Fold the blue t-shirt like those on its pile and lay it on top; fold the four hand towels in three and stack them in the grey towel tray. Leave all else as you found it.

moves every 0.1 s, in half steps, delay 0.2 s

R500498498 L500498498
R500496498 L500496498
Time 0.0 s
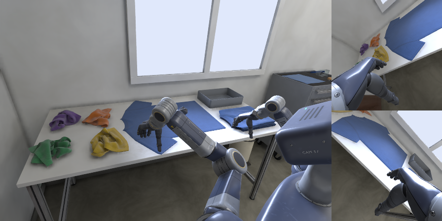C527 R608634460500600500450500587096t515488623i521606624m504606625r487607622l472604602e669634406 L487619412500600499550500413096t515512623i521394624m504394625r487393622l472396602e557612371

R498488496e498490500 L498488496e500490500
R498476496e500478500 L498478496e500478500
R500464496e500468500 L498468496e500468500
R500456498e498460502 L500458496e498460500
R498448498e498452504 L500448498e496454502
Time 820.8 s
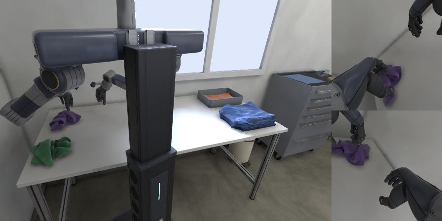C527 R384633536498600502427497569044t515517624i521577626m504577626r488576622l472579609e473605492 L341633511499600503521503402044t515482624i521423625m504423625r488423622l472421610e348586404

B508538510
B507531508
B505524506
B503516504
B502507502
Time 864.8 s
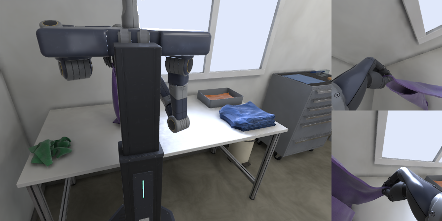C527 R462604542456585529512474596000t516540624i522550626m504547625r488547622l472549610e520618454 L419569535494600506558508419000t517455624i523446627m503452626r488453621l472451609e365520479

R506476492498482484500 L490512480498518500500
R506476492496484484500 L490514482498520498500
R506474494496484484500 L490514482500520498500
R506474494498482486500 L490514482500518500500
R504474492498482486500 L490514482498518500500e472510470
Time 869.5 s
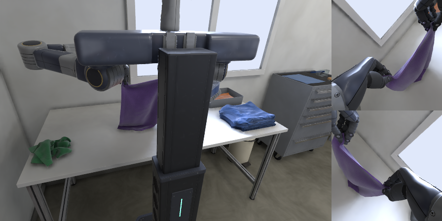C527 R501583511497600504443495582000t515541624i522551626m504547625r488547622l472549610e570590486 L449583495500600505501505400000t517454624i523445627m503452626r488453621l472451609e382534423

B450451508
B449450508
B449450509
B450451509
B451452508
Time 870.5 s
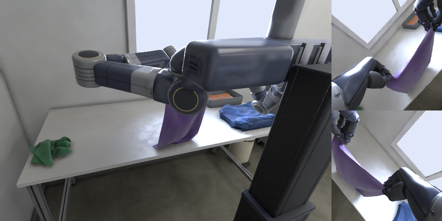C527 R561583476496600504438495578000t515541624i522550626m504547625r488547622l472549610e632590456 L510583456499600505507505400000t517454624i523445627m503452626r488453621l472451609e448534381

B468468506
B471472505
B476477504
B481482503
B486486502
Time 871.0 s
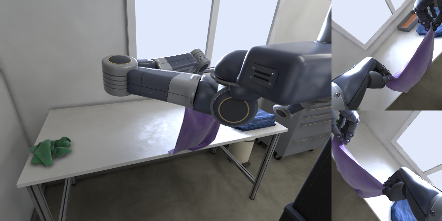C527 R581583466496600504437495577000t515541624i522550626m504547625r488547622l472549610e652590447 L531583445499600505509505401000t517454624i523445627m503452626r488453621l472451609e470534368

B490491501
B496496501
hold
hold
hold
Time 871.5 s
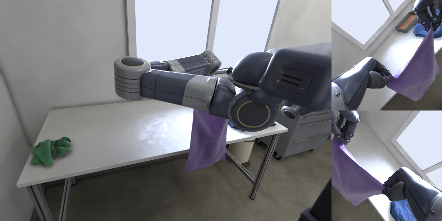C527 R586583463496600504436495577000t515541624i522550626m504547625r488547622l472549610e657590444 L536583442499600505509505401000t517454624i523445627m503452626r488453621l472451609e475534365

hold
hold
hold
hold
hold
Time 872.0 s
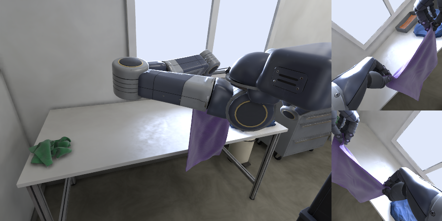C527 R586583463496600504436495577000t515541624i522550626m504547625r488547622l472549610e657590445 L535583442499600505509505401000t517454624i523445627m503452626r488453621l472451609e475534365

hold
hold
hold
hold
hold
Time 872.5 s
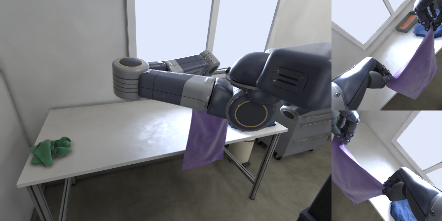C527 R586583463497600504436495577000t515541624i522550626m504547625r488547622l472549610e657590445 L535583442500600505509505401000t517454624i523445627m503452626r488453621l472451609e475534365

hold
hold
hold
hold
hold
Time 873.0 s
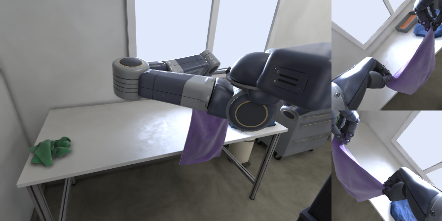C527 R586583463497600504436495577000t515541624i522550626m504547625r488547622l472549610e657590445 L535583442499600505509505401000t517454624i523445627m503452626r488453621l472451609e475534365

hold
hold
hold
hold
hold
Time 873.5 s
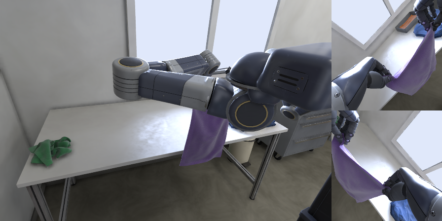C527 R586583463497600504436495577000t515541624i522550626m504547625r488547622l472549610e657590445 L535583442499600505509505401000t517454624i523445627m503452626r488453621l472451609e475534365

hold
hold
hold
hold
hold
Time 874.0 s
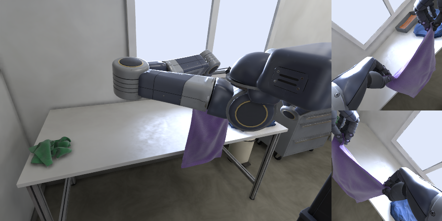C527 R586583463497600504436495577000t515541624i522550626m504547625r488547622l472549610e657590445 L535583442499600505509505401000t517454624i523445627m503452626r488453621l472451609e475534365

hold
hold
hold
hold
hold
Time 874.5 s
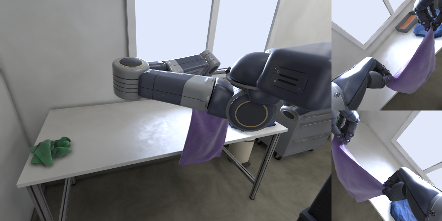C527 R586583463497600504436495577000t515541624i522550626m504547625r488547622l472549610e657590445 L535583442499600505509505401000t517454624i523445627m503452626r488453621l472451609e475534365

hold
hold
hold
hold
hold
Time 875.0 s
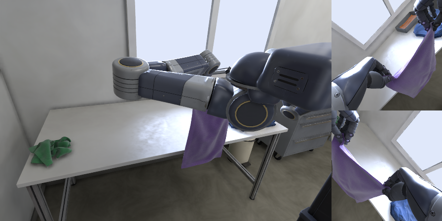C527 R586583463497600504436495577000t515541624i522550626m504547625r488547622l472549610e657590445 L535583442499600505509505401000t517454624i523445627m503452626r488453621l472451609e475534365

hold
hold
hold
hold
hold
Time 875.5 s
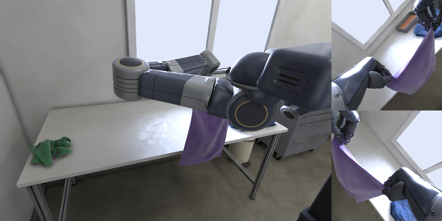C527 R586583463497600504436495577000t515541624i522550626m504547625r488547622l472549610e657590445 L535583442499600505509505401000t517454624i523445627m503452626r488453621l472451609e475534365

R504508496 L502508496
R504520494 L504518494
R506530494 L504530494
R508538494 L504538494
R508544496 L504544494
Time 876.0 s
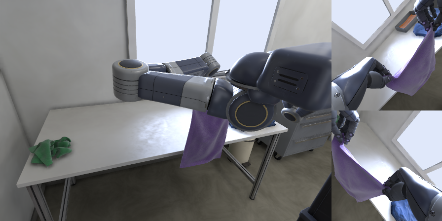C527 R586587463497600504436495577000t515541624i522550626m504547625r488547622l472549610e658594441 L535587442499600505509505401000t517454624i523445627m503452626r488453621l472451609e475537365

R506546496 L504546494e498526502
R506548496e508518470 L502548496e500524500
R506548496e513530456 L502548496e500528500
R506548498 L502548498e500534500
R504546498 L502546498e500530500
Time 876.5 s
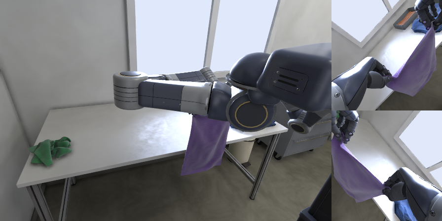C527 R588600462497600503436495577000t515541624i522550626m504547625r488547622l472549610e663603430 L536600441500600505509505401000t517454624i523445627m503452626r488453621l472451609e475544366

R504548498 L502548496502502500500e502534496
R502548500 L500546498e502532496
R502548502502502500500 L498546502502500500500e504532498
R500546504 L498546504e504532498
R498544506502500502500 L498546506504500502500e506536498
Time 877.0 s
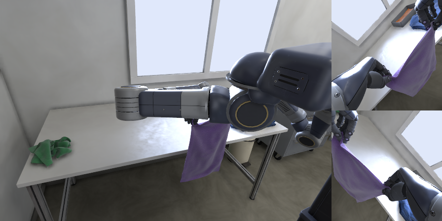C527 R588613462497600504437495577000t515541624i522550626m504547625r488547622l472549610e664610414 L536613441500600506509506401000t517454624i523445627m503452626r488453621l472451609e475553365

R498546508504498502500 L496546508e506534498
R496546512504498502500 L494546512504500500500e506530498
R496544516502500502500 L494544514
R496542516502500502500 L494542516502500500500
R494540514502500502500 L494538516
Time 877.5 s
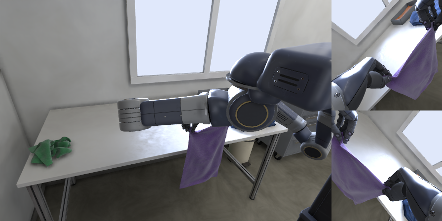C527 R587626466495600506437492577000t515541624i522550626m504547625r488547622l472549610e661615402 L535626444499600508509508401000t517454624i523445627m503452626r488453621l472451609e477562364

R496532512502500502500 L494530510502500502500
R498520508 L496520506
R500510504 L500510504502500500500
R502502500 L500502500
hold
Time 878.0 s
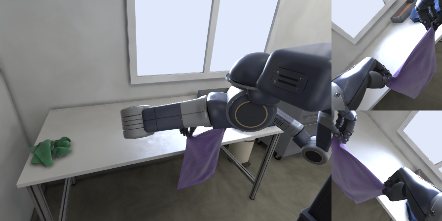C527 R585634469494600507437491577000t515541624i522550626m504547625r488547622l472549610e660616398 L533634448499600510508510401000t517454624i523445627m503452626r488453621l472451609e479568365

hold
hold
hold
hold
hold
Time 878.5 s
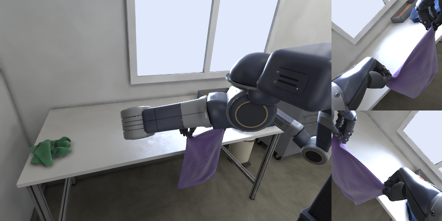C527 R585634469494600507437490577000t515541624i522550626m504547625r488547622l472549610e660616398 L533634448499600510508510401000t517454624i523445627m503452626r488453621l472451609e479568364

B502500500
B509501500
B519501501
L498502504 B529502501
B538502501
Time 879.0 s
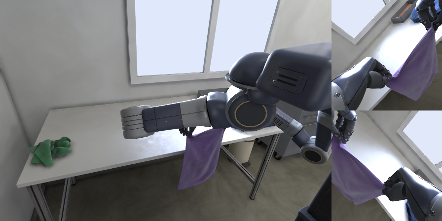C527 R584633472494599508437490577000t515541624i522550626m504547625r488547622l472549610e658616402 L532633450499599510508510401000t517454624i523445627m503452626r488453621l472451609e477568368

B545503502
B550503502
B552503502
B553503502
B552503502
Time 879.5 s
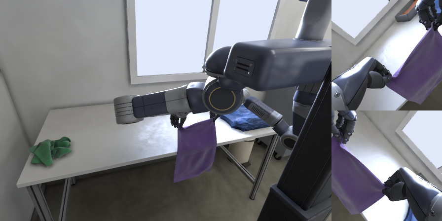C527 R572634495494600507436491576000t515541624i522550626m504547625r488547622l472549610e647616425 L520634473499600510509510401000t517454624i523445627m503452626r488453621l472451609e466568390

B548503502
B543503502
B536503501
B527502501
B517501501
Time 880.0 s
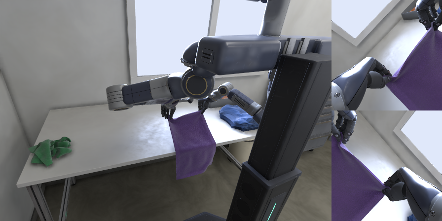C527 R560634518494600507436491576000t515541624i522550626m504547625r488547622l472549610e635616448 L508634496499600510510510401000t517454624i523445627m503452626r488453621l472451609e454568411

B508500500
hold
hold
hold
hold
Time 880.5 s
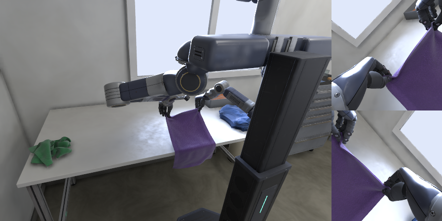C527 R558634521494600507436490576000t515541624i522550626m504547625r488547622l472549610e633616451 L506634499499600510510510401000t517454624i523445627m503452626r488453621l472451609e452568415

hold
hold
hold
hold
hold
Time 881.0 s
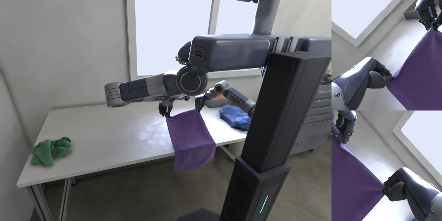C527 R558634522494600507436491576000t515541624i522550626m504547625r488547622l472549610e633616452 L506634500499600510510510401000t517454624i523445627m503452626r488453621l472451609e452568415

hold
hold
hold
hold
hold
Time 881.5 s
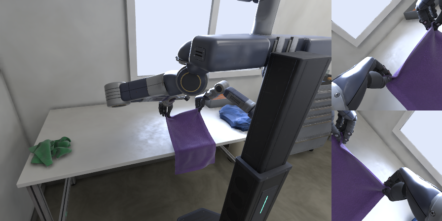C527 R558634522494600507436490576000t515541624i522550626m504547625r488547622l472549610e633616452 L506634500499600510510510401000t517454624i523445627m503452626r488453621l472451609e452568415

hold
hold
hold
R498504508 L498502508502500500500
R494508520502500502500 L494508520504500500500
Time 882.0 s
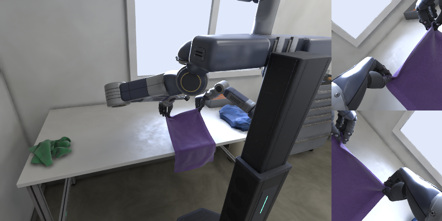C527 R558634522494600507436490576000t515541624i522550626m504547625r488547622l472549610e633616452 L506634500499600510510510401000t517454624i523445627m503452626r488453621l472451609e452568415

R491512532504500504500 L489514532504500502500
R487516540506500504500 L487516538506500502500
R485518544506500506500 L485516544508500500500
R483516546506500506500 L481514548508500500500e510510520
R483512550508500506500 L481512548508500502500e510508522
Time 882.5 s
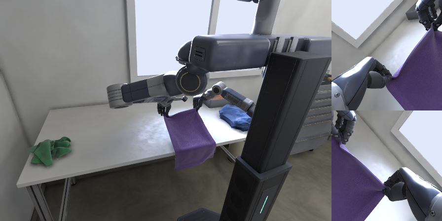C527 R554638531491599510436486576000t515541624i522550626m504547625r488547622l472549610e635614460 L502638509499599514510514402000t517454624i523445627m503452626r488453621l472451609e454571418

R483510550508498506500 L481508550510498502500e510508522
R483506550506498506500 L479506550508498500500
R481504550506500504500 L479504550506500500500
R479502550506500504500 L479502550506500502500
R481502550504500504500 L479500550506500502500
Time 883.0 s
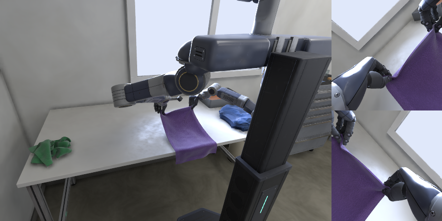C527 R548641546487598516437479574000t515541624i522550626m504547625r488547622l472549610e634609472 L496641524498598520510520403000t517454624i523445627m503452626r488453621l472451609e457572425

R481500550504500504500 L479500550506500500500e513494532
R479500550504500504500 L479500550508500500500e513492532
R481500552506500504500 L479500550e517496534
R481500550506500504500 L479500550506500502500i496528486e519496536
R481500548504500504500 L479498548506500502500
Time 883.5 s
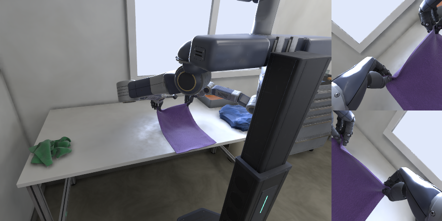C527 R542641560484597519437475574000t515541624i522550626m504547625r488547622l472549610e630603484 L490641538498597525510525404000t517454624i523445627m503452626r488453621l472451609e461570434

R483500544504500504500 L481498542506500502500
R487498534 L487498534
R490498524 L490498524504500500500
R496498510502500502500 L494498510
R500498500
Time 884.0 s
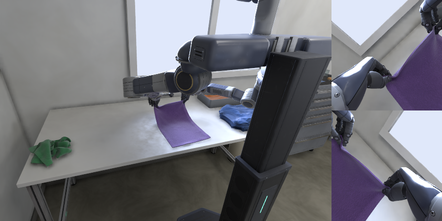C527 R537642572481596522438472573000t515541624i522550626m504547625r488547622l472549610e624598492 L485641550497596529510529405000t517454624i522445627m503452626r488453621l472451609e465569441

hold
hold
L500498498
R502498496
R504500490502500500500e506500500 L504500490
R508500482 L508502480502500500500
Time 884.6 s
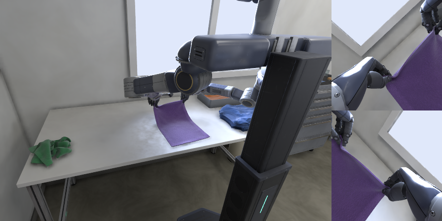C527 R537642572481596522438471573000t515541624i522550626m504547625r488547622l472549610e624598492 L485641550497596529510529405000t517454624i522445627m503452626r488453621l472451609e465569442

R514502472504500502500 L512502470504502500500
R515504464 L513504464506502502500
R517506460504502502500 L515506460506502502500
R517506458504502504500 L517508458506502500500
R517508458504502504500 L517510458506502500500e499534458
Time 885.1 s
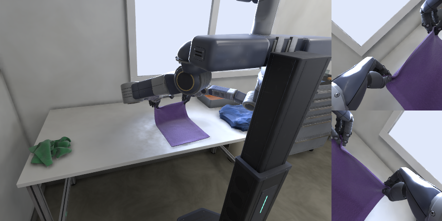C527 R540643566480595525439468573000t515541624i522550626m504547625r488547622l472549610e629604484 L488643544497595532509532406000t517454624i522445627m503452626r488453621l472451609e463577432

R517510460506500504500 L515512458506502500500
R519514460506500504500 L515512458506502500500
R519514460504502504500 L517514458506502500500
R517514460504502504500 L515516460506502502500
R517518462504500504500 L515518462506502502500
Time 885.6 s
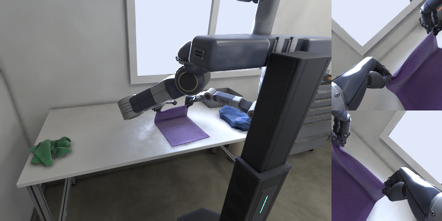C527 R544646555477593529442462572000t515541624i522550626m504547625r488547622l472549610e631612468 L492646533497593538507538408000t517454624i522445627m503452626r488453621l472451609e464588418

R515522464504500504500 L515520462506502500500
R515524464506502502500 L513524462506500500500
R515526464506502502500 L513526464506500500500
R515528466504500504500e489508444 L513528466506502502500
R514526472504500504500e489504452 L512526472
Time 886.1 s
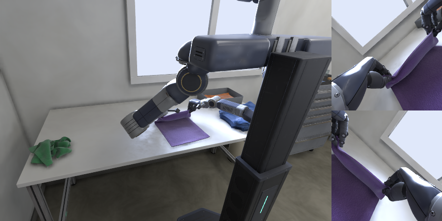C527 R548652545474590534444457571000t515541624i522550626m504547625r488547622l472549610e629617450 L496651523497590543506543410000t517454624i522445627m503452626r488453621l472451609e473600404

R514524476e489502460 L510524476504502500500
R512522478502502502500e498502472 L510524478504500500500
R512522480504502502500 L510526478504500500500
R512524480 L510524478
R510522480502500502500 L508520482502502500500
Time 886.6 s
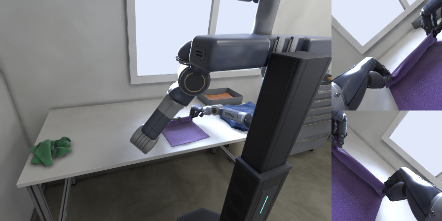C527 R551658538472589537446454570000t515541624i522550626m504547625r488547622l472549610e628618440 L499659516497589546505547412000t517454624i522445627m503452626r488453621l472451609e484608394

R508516484 L504516486
R504508492500500502500 L502508492502500500500
R502502496
hold
hold
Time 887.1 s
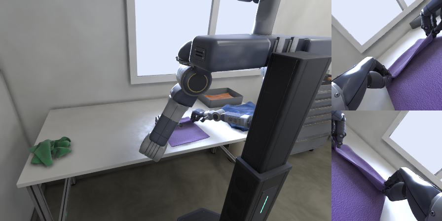C527 R553663535471588538447452570000t515541624i522550626m504547625r488547622l472549610e631617439 L501663513498588548505548412000t517454624i522445627m503452626r488453621l472451609e490611391

R502498494
R504498492
R506498492e512496502 L498498498
R506496490e514496502 L498496496
hold
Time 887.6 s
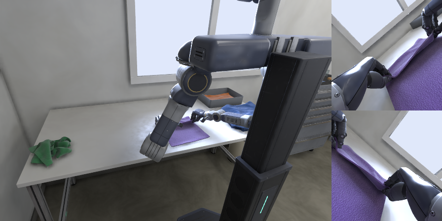C527 R553663534471588538447452570000t515541624i522550626m504547625r488547622l472549610e632617439 L500663513498588548505548412000t517454624i522445627m503452626r488453621l472451609e490610391

hold
hold
Rt505535480i496478489m501492495r500503500l500502500 Lt503466479i497524488m502510494r500497501l500498500
Rt502514493i498498498m500506499r499511501l498511501 Lt500488493i499505497m501495499r499487502l498490501
Rt499487500i500517501m498519501r499520501l499523501 Lt498517500i499485500m501478501r499476502l499479501
Rt498476501i499521500m498524500r500521500l500523500 Lt498528501i499481499m501478500r500480500l500478500
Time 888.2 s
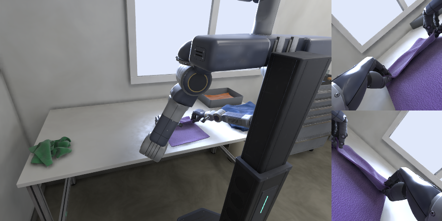C527 R553663534471588538447452570000t517541624i522551626m507548625r488548622l472550610e633616439 L500663512498588548505548412000t517454623i522445627m502452625r487451622l472450609e489610391

Rt498473502i499521499m498520500r501514499 Lt498531502i499482498m502483499r501489499
Rt499486501i499512499m499512500r501510499l502508499 Lt499516501i500491499m501490499r501492499l501491499
Rt500496500i500503499m500504500l501504499 Lt500504500i500498500l501495499
Rt500501500
hold
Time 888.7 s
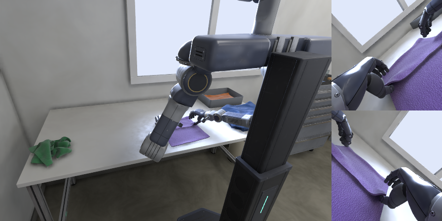C527 R554663534471588538447452570043t515517624i521576626m504575625r488574622l472576610e633616439 L500663512498588548505548413044t515483624i521423625m505426625r488426622l472424610e490610391

hold
R502498496
R504498492 L504498494
R504498490 L506498490
R504496488 L504496488
R506496488 L504496488
